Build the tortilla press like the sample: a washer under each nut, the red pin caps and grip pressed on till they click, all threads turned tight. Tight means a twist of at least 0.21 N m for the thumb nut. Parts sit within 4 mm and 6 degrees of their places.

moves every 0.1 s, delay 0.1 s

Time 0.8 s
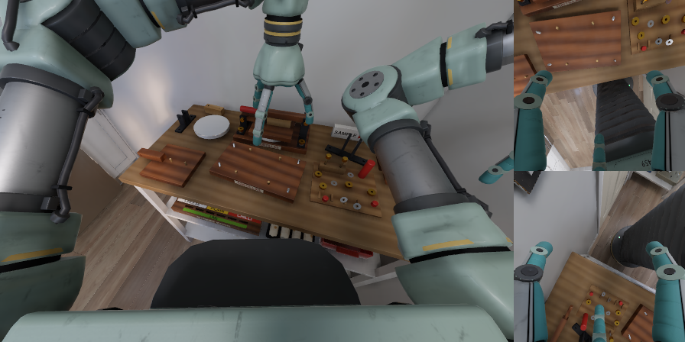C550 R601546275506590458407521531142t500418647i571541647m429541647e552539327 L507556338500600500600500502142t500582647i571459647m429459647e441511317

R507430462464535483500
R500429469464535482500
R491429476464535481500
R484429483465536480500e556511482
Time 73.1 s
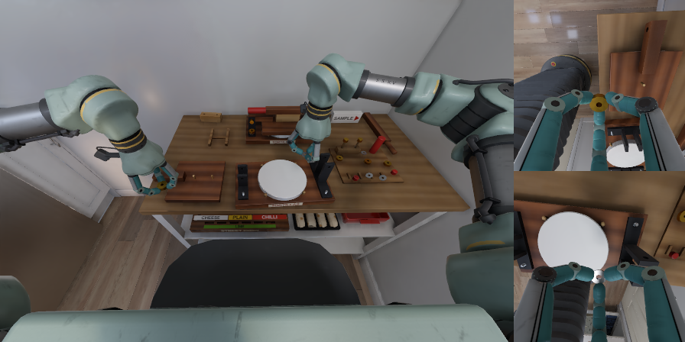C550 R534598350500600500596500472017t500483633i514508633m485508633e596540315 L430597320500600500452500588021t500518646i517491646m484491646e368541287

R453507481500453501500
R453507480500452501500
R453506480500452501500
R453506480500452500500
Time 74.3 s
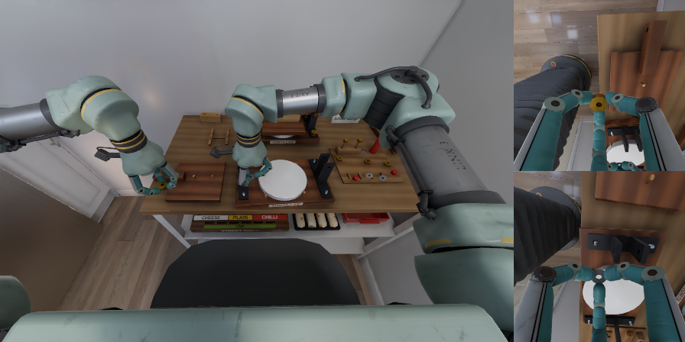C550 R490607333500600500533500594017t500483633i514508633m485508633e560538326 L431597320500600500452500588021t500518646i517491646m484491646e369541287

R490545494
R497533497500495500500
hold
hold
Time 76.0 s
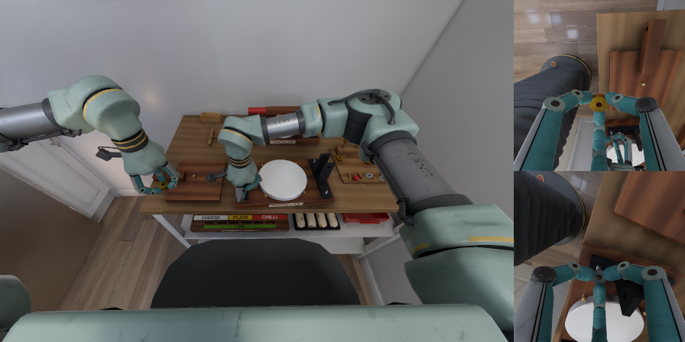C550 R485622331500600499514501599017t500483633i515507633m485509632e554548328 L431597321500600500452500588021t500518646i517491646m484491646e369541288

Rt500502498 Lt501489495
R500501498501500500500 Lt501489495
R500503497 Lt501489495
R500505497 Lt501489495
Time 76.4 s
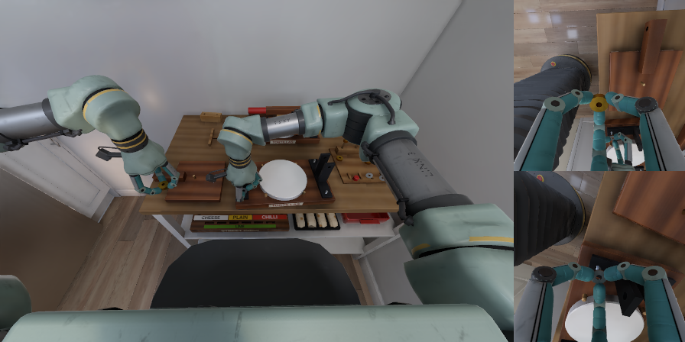C550 R485622331500600500514500599017t500483632i515508632m485509632e554548328 L431597321500600500452500588021t500518646i517491646m484491646e369541288

R500506497 Lt501489495
R501506498 Lt501489495
R501506499 Lt501489495
R501506499 Lt501489495
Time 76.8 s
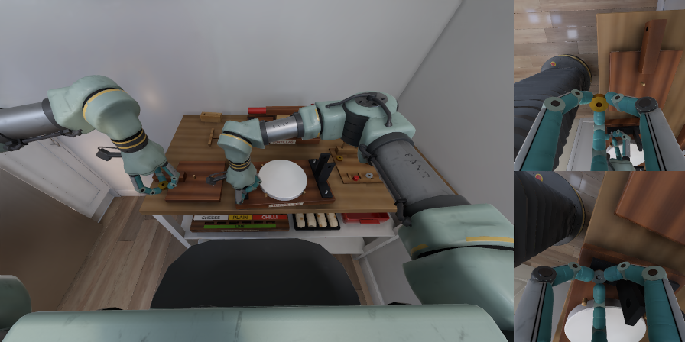C550 R485624330500600500514500599017t500483632i515508632m485509632e554549328 L431597321500600500452500588021t500518646i517491646m484491646e369541288

R501507499 Lt501489495
R501506499i496498498 Lt501489495
R501506499 Lt501489495
Lt501489495
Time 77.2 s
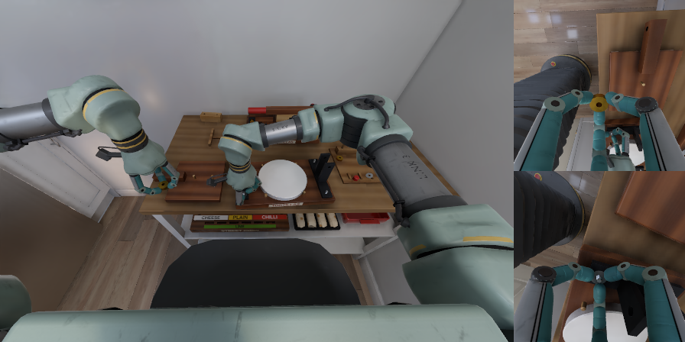C550 R485627330500600500514500599017t500483632i514508632m486509632e553551327 L431597321500600500452500588021t500518646i517491646m484491646e369541288

R501499499 Lt501489495
Rt500503499 Lt501489495
Lt501489495
Lt501489495
Lt501489495
Lt501489495
Lt501489495
R501499499t500501499i498499499m502499499 Lt501489495
R501498499t500499500i501500500m499500500 Lt501489495
Rt500498500i502501500m498501500 Lt501489495
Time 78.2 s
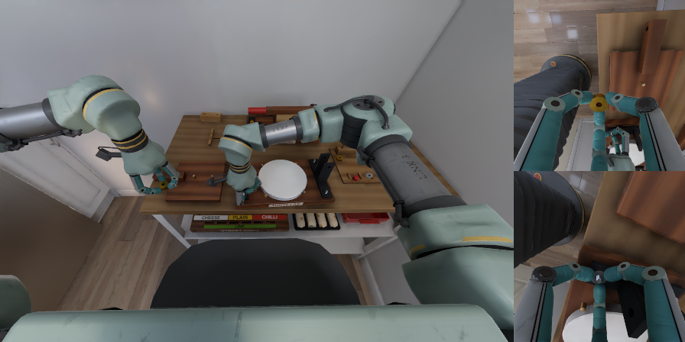C550 R485627331500600500514500599017t500483632i514508632m486509632e553551328 L431597321500600500452500588021t500518646i517491646m484491646e369541288

Rt500497500i503502500m497502500 Lt501489495
Rt500495500i504503500m496502500 Lt501489495
Lt501489495
Ri503502500 Lt501489495
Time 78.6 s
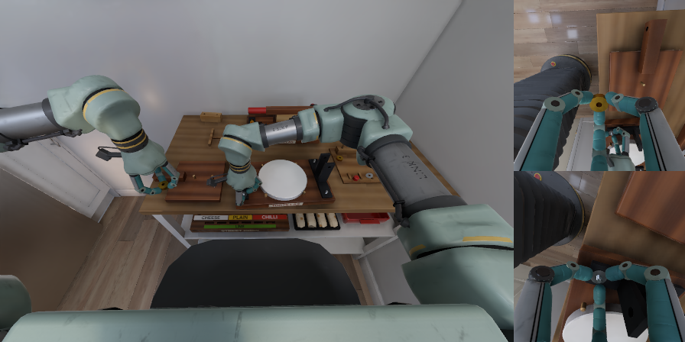C550 R485627331500600500514500599023t500480632i517509632m483510632e553551328 L431597321500600500452500588021t500518646i517491646m484491646e369541288

Lt501489495
Lt501489495
Rm499500500 Lt501489495
Lt501489495
R501489499 Lt501489495
R501474499 Lt501489495
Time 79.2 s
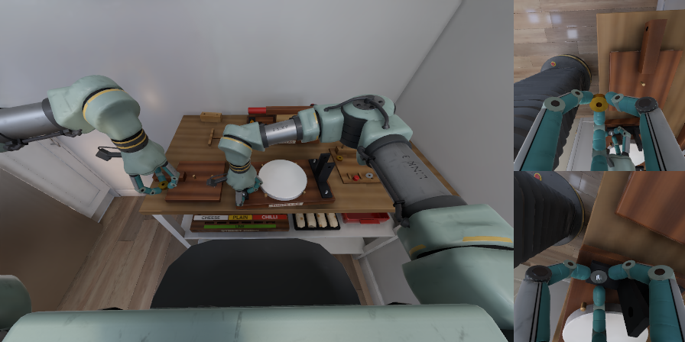C550 R485627331500600500514500599029t500478632i520511632m481511632e553551328 L431597321500600500452500588021t500518646i517491646m484491646e369541288

R506455498500501501500 Lt501489495
R513439497500502501500 Lt501489495
R528441495500505500500 Lt501489495
R545455493500508500500 Lt501489495
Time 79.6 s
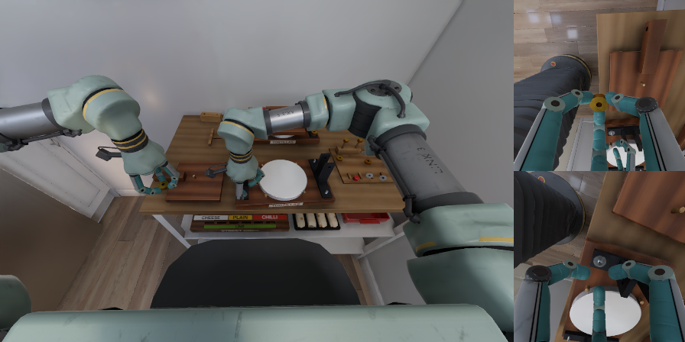C550 R487614330500600500515500599029t500477632i520511632m481511632e556544327 L431597321500600500452500588021t500518646i517491646m484491646e369541288

R559472492500510500500 L511500501500506500500t501489495
R567484491500511500500 L527501504500515500500t501489495
R570488491500512500500e566498482 L545503507500526500500t501489495
R571490491499513500500e568499477 L558505509500535500500t501489496
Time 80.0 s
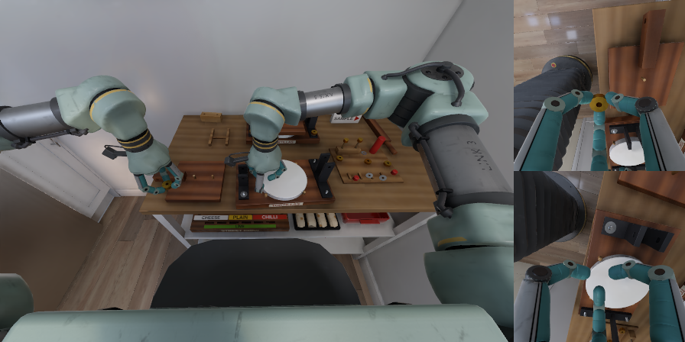C550 R504604329500600501525499597029t500478632i520511632m481511632e572535324 L435597322500600500459500591021t500518646i517491646m484491646e371541290

R571490491499513500500e566499473 L565506510500539500500t501489496
R570490490500513500500 L569507510500542500500t501489495
R570490490500512499500 L570507510501542500500t501489495
R570490490500512499500 L570507510501543499500t501489495
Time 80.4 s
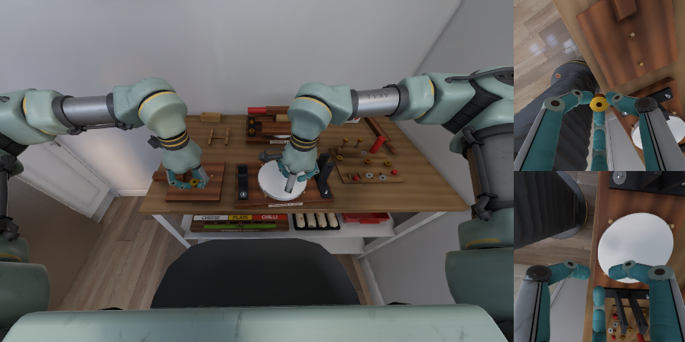C551 R525602326499600500538500592029t500478632i520511632m481511632e592535316 L454600325500600499499501600021t500518646i517491646m484491646e384540304

R570490490500512500500 L570507511501543499500t501489495i484509492
R570490490499512500500 L570508511500542499500t501489495
R565491490499512500500 L560518509500537500500t501489495
R557492491499511500500 L546532507500528500500t501489495i484509491
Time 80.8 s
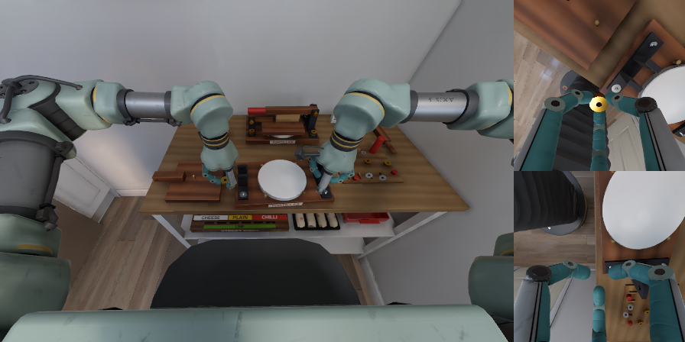C550 R547599324499600500550500587029t500478632i520511632m481511632e611534303 L476603329500600500544500590021t500518646i517491646m484491646e404539317

R542493493500508499500 L528541504501518499500t501489495
R524495495 L513543501501509499500t501489495
L504534500t501489495
L499521499t501489495
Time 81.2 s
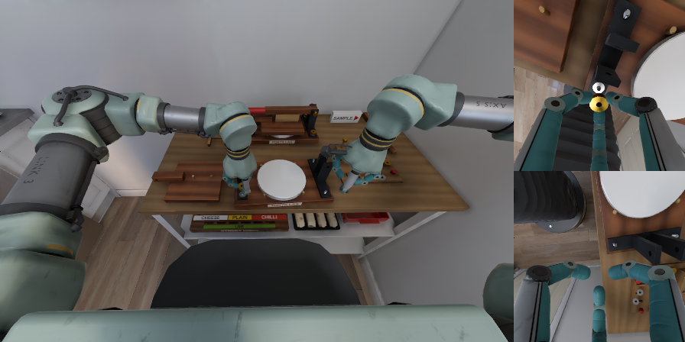C550 R559597322499600500557500582029t500478632i520511632m481511632e622534291 L485615330500600500561500579021t500518646i517491646m484491646e415545322

Lt501489495
R500499499500500500500 Lt501489495
Lt501489495
Lt501489495
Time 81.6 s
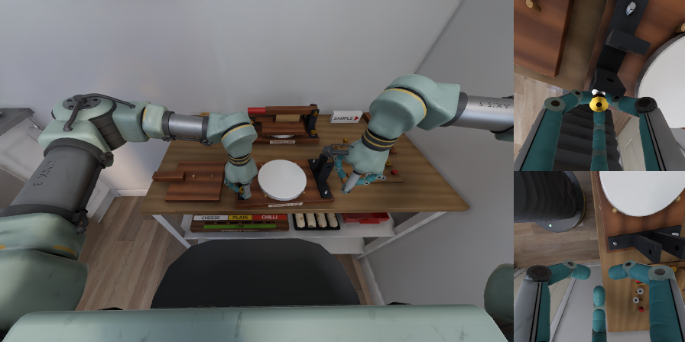C550 R560597322500600500557500582029t500478632i520511632m481511632e623534290 L485619330500600500561500579021t500518646i517491646m484491646e416548322

Lt501489495
Lt501489495
Lt501489495
R497498499 L497498499t501489495
R496498499 Lt501489495
L497498499t501489495
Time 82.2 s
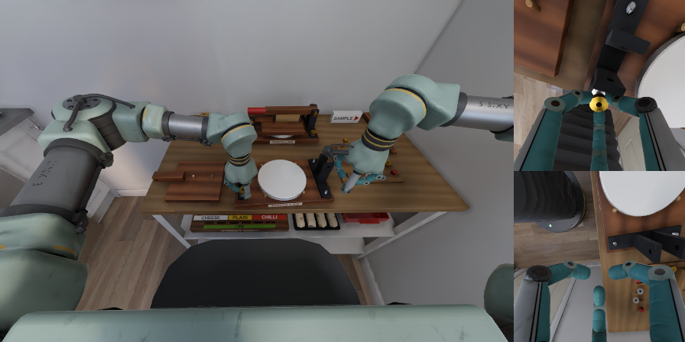C550 R560597322500600500557500582029t500478632i520511632m481511632e623534290 L485619330500600500561500579021t500518646i517491646m484491646e416548322

Lt501489495i484509492
L498499499t501489495
Lt501489495
Lt501489494i484509491
